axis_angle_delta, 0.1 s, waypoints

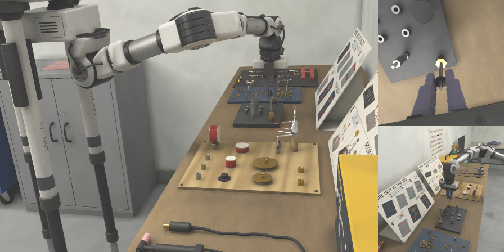R 739 261 102, 0 1 -100, 100 -6 0, 15. Base. Camera 854 -1147 521, -26 90 -34, 97 25 -8

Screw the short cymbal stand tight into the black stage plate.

position: 0.0 0.0 0.0; rotation: 0.00 0.00 -1.00 7.9; gripper: 0.0
base: -0.1 0.0 0.0
